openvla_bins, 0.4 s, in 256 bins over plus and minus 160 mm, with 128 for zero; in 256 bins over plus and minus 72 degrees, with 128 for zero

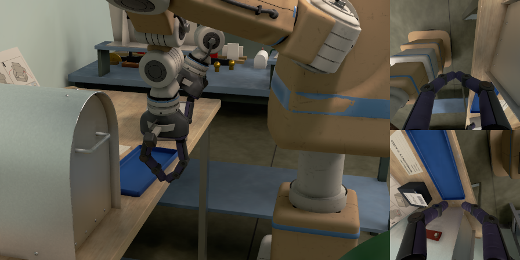R -71 -11 1304, -44 87 22, 73 50 -47, 26, tips 0 -22 146, 0 21 147. L -56 90 1052, 1 87 49, -97 -11 21, 0, tips 0 8 145, 0 -5 146. Base. Camera 580, 2 -94 -33

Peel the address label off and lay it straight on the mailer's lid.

78 105 155 144 87 158 52 128 128 128 128 128 128 128 128 128 128 128 128 0 128 128 128 128 128 128 128 128 128
